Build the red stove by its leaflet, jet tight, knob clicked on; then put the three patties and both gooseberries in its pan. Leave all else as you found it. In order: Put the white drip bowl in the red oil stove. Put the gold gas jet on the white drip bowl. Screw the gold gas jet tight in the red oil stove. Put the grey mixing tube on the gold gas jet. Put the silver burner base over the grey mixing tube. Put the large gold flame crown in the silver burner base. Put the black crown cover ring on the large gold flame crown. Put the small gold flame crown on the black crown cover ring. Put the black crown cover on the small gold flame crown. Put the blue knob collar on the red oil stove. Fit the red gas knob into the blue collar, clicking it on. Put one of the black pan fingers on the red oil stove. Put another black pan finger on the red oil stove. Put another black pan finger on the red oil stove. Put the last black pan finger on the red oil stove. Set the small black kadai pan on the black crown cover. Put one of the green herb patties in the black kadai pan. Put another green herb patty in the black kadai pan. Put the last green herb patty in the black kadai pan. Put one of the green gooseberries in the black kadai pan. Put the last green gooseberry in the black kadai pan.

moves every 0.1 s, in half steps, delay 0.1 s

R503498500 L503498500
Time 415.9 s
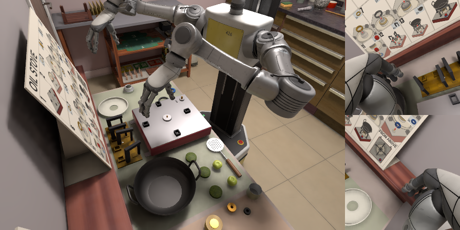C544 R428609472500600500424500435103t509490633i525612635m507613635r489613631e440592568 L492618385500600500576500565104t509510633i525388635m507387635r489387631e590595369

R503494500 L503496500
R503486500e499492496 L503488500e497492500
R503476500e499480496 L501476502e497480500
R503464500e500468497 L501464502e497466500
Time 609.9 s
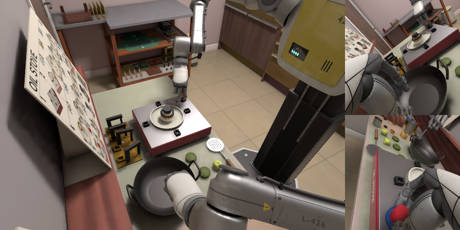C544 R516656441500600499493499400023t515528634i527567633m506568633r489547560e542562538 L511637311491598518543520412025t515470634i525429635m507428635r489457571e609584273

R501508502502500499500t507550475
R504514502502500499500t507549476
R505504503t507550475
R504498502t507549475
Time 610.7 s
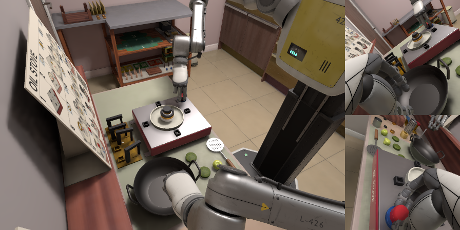C544 R516655441501600500493500400023t515529634i527568634m506569634r489547560e542561538 L511637311491598518543520412025t515470634i525429635m507428635r489457571e610584273

Rt506548476
Rt506548476m497475488
Rt507549476
Rt507549475m492474487
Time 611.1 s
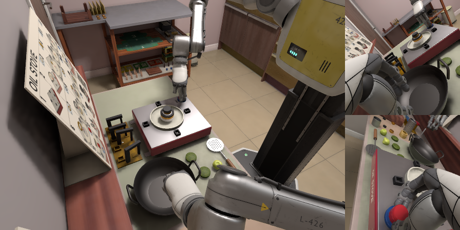C544 R515655441501600500492500400024t515529634i528568634m513570634r489547560e542561538 L511637311491598518543520412025t515470634i525429635m507428635r489457571e610584273

Rt507549475
R507498502t508548476
R507496502t508549476
Rt508549475
R507496502t508549475m493473486
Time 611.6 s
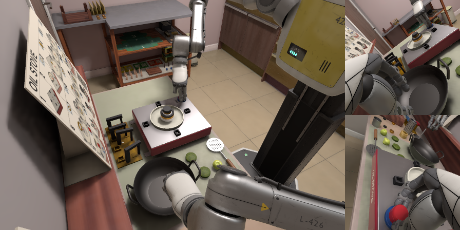C544 R515655441501600500492500400024t515529634i528568634m513570635r489547560e542561538 L511637311491598518543520412025t515470634i525429635m507428635r489457571e610584273

Rt509549476
Rt509548475
Rt509548475m502477488
Rt509548476m504478489
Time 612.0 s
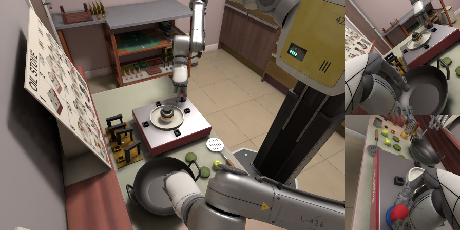C544 R516655442501600500493500400022t515530634i527568635m502568634r489547560e542561538 L511637311491598518543520412025t515470634i525429635m507428635r489457571e610584273

Rt508548476
Rt508548476m497475487
R506498500t509548476m495473486
R504498499500498500500t509548476
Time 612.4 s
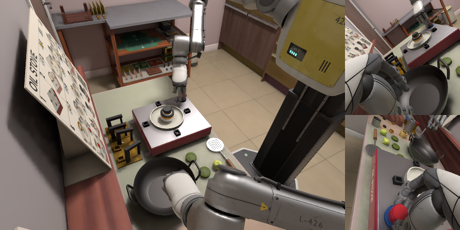C544 R515655442501600500492500400023t515530634i529569635m511570635r489547560e542561539 L511637311491598518543520412025t515470634i525429635m507428635r489457571e610584273

hold
hold
Rt509548476m499475487
R503496500t505531489i496486496m499484493
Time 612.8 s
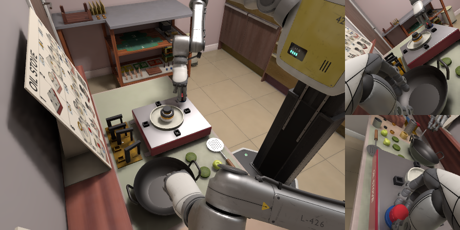C544 R515655442501600499493499400023t515530634i528569635m507569635r489547560e542561538 L511637311491598518543520412025t515470634i525429635m507428635r489457571e610584273

R503496500503502500500t501506499i499498499m502497499
R504496499t500499500i501500500m506504502
R507496499t500499500m503503501
Ri499500500
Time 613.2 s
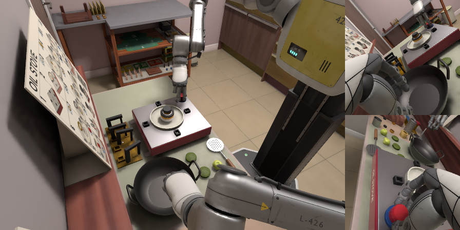C544 R515655442501600500492500400025t515528634i529570635m505570635r489547560e542561538 L511637311491598518543520412025t515470634i525429635m507428635r489457571e610584273

Rt500500499i499501499m501501499
R506494500t500497499i500504499m501503499
R504486499t499493499i499509500m501508499r500498504
R499472498500504500500t499492500i498511501m501512499r500499505
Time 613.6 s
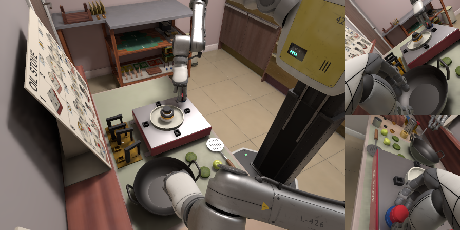C544 R516654442501600500492500400030t515526634i528572634m507573635r489547560e542561538 L511637311491598518543520412025t515470634i525429635m507428635r489457571e610584273

R492456494499512498500t499495501i498507501m500508500r500499506
R480454488499524498500i498502501m500502501r500499506
R462470480499538498500t500501500r500499505
R451486473499550496500t500501500r500498504
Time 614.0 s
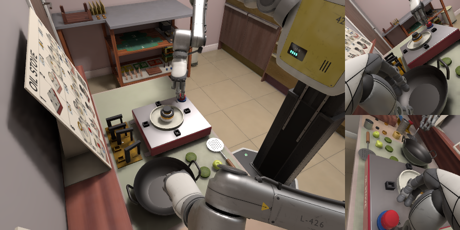C544 R513647441502600500483500401047t513519634i526582635m507583635r489545567e543557539 L511637311491598518543520412025t515470634i525429635m507428635r489457571e610584273

R444494469497558497500r500499502
R442496468497562497500
R442496468497562497500
R442496468499562498500
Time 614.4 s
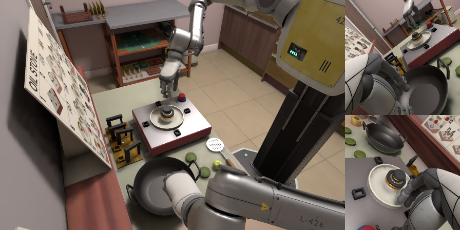C544 R500645434505600497441500419045t514520634i525581636m507582636r489543571e542574536 L511637311491598518543520412025t515470634i525429635m507428635r489457571e610584273

R442496468497562500500
R442496468497562500500
R444496469497562500500
R446496467497560500500
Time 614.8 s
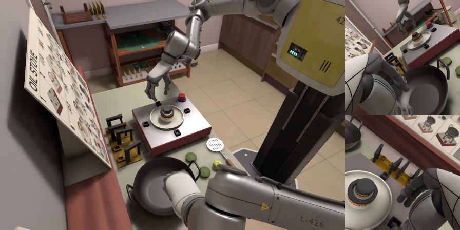C544 R489644428505600493415501448045t514520634i525581636m507582636r489543571e539587529 L511637311491598518543520412025t515470634i525429635m507428635r489457571e610584273

R443496467497560500500
R443496467497562500500e466558414
R444496469497562503500e465548409
R443496467497562503500
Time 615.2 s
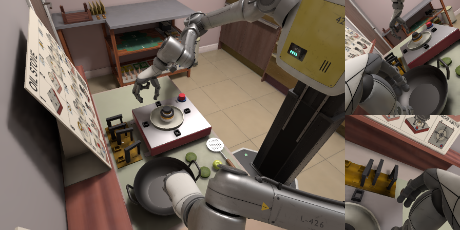C544 R476644422502599488401501490045t514520634i525581636m507582636r489543571e533601514 L511637311491598518543520412025t515470634i525429635m507428635r489457571e610584273

R445496466497562503500
R445496466497562503500
R445496466497562503500
R446496467497562503500e469510387
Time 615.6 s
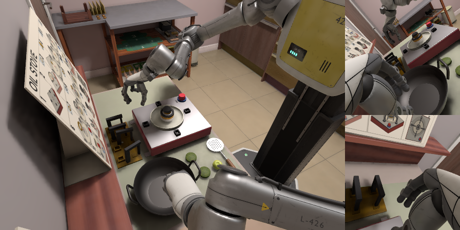C544 R463643415495599485406501535045t514520634i525581636m507582636r489543571e526609494 L511637311491598518543520412025t515470634i525429635m507428635r489457571e610584273

R446496467500560503500
R446496467500558503500
R447496466498558504500
R454496471498554504500
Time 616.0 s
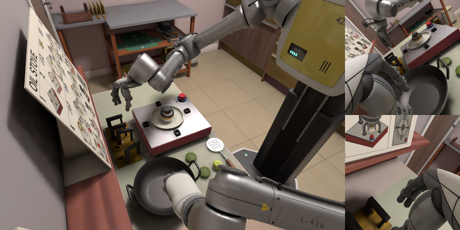C544 R451643409488598487430501572045t514520634i525581636m507582636r489543571e521610471 L511637311491598518543520412025t515470634i525429635m507428635r489457571e610584273

R466496479500540503500
R480496486500524503500
R492496494500510503500
hold
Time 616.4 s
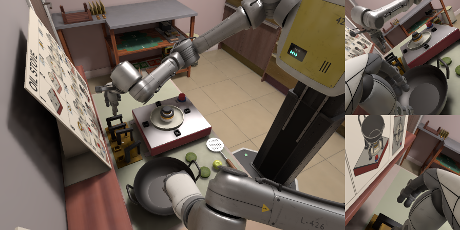C544 R442642404483598490455501589045t514520634i525581636m507582636r489543571e518607454 L511637311491598518543520412025t515470634i525429635m507428635r489457571e610584273

hold
hold
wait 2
R501498504
hold
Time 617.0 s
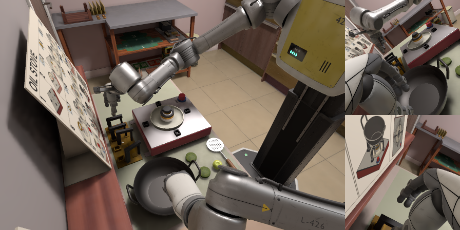C544 R442642404482598491456501590045t514520634i525581636m507582636r489543571e518607454 L511637311491598519543520412025t515470634i525429635m507428635r489457571e610584273

hold
hold
R500520500504502499500t500503500i500496500m500497500
R499542498509504495500t501506500i500493500m500493500
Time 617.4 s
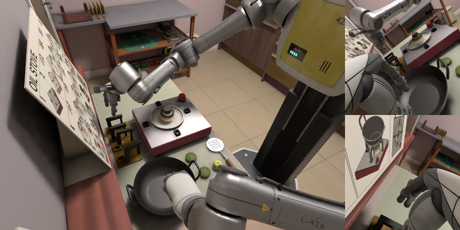C544 R442642404482598491456501590045t514520634i525581636m507582636r489543571e518607454 L511637311491598518543520412025t515470634i525429635m507428635r489457571e610584273

R499554498507504496500t501509500m500490499e503498469
R499550498503502497500t501504500i500493500m500494500
R500538503502502499500t501504500m500495500
R503524503t501503500
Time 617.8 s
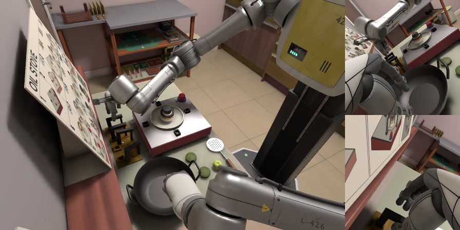C544 R441653404485599496458498591029t515527634i525574636m507573635r489543571e519608449 L511637311491598519543520412025t515470634i525429635m507428635r489457571e610584273

R504510502t500503499i500496499m500498499
Rt501513497i499492498m499493498r500500498
Rt500501500i500500499m499500500r500500501
Rt500505499i500499499m500498499r500500499
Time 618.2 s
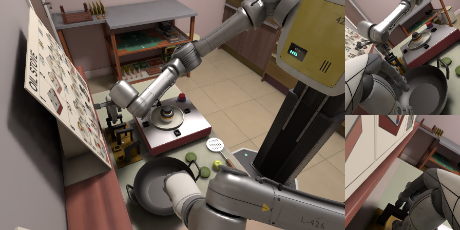C544 R441656404485599496458497591019t516533633i525567635m507569635r489543571e520609448 L511637311491598518543520412025t515470634i525429635m507428635r489457571e610584273

Rt499495502i501501501m500501501r500500501
Rt500500501i500498501m500497501
Rt500501501i500498501m500497501r500500501
Rt501504500i500495500m500495500
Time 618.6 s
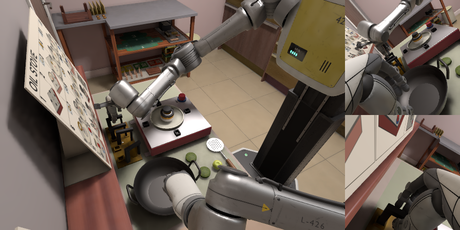C544 R441656404485599496458497591017t516533634i526567635m506567635r489543571e520609448 L511637311491598519543520412025t515470634i525429635m507428635r489457571e610584273

Rt501504500i500495500m500495500
Rt501504500i500495500m500495500
Rt500499500i500495500m501500500
Rt500504499i500498499m500498499
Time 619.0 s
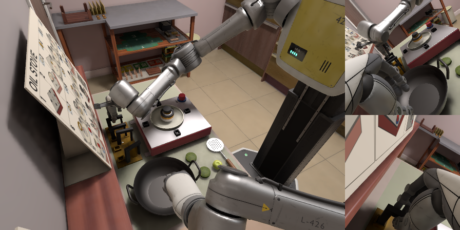C544 R441656404485599496458497591009t516536634i526562636m506562636r489543571e520609448 L511637311491598518543520412025t515470634i525429635m507428635r489457571e610584273

Rt501513496i499495498m500494497r500500497
Rt502522492i498492496m499491495
Rt502521492i498491496m499490495r500500497
Rt502521492i498490496m499490495r500500497
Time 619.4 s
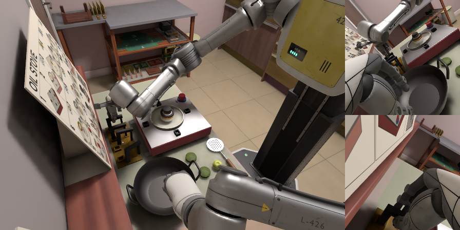C544 R441656404485599496458497591007t516538634i526561635m507561635r489544569e520609448 L511637311491598519543520412025t515470634i525429635m507428635r489457571e610584273

Rt502520493i498489496r500500497
Rt502520493r500500497
Rt502520493r500501497
Rt502520492r500501497
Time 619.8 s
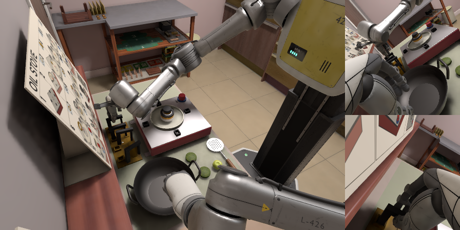C544 R441656404485599496458497591006t517538634i526561635m507561635r489544565e520609448 L511637311491598518543520412025t515470634i525429635m507428635r489457571e610584273

Rt502520492r500501497
R501492502t502520492
R501482502t502520493r500501498
R507466502500494500500t502520493
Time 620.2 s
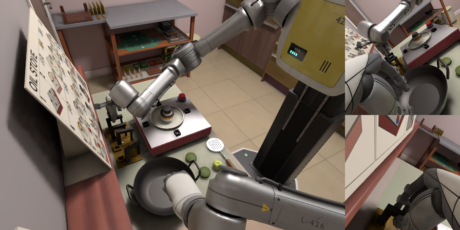C544 R441656404485599496458497591006t517538634i526561635m507561635r489545562e520608448 L511637311491598518543520412025t515470634i525429635m507428635r489457571e610584273

R517452504500484500500t502520493r500502499
R529446509498468501500t502520493
R540446513498452501500t502520493e496502585
R547450515499442498500t502521493e498498596
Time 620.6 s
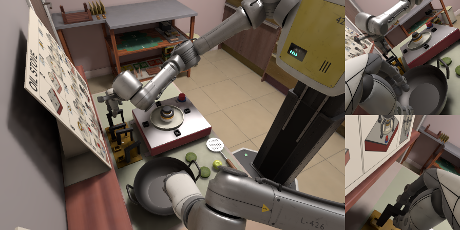C544 R444647404485599494447497585006t517538634i526561635m507561635r489547560e519609456 L511637311491598519543521412025t515470634i525429635m507428635r489457571e610584273

R551452514499438498500t502521493e501494594
R553456513499438498500t501521492e505490593
R552464511499438498500t501520492e508484590
R549470511499438498500t501520492e510480586
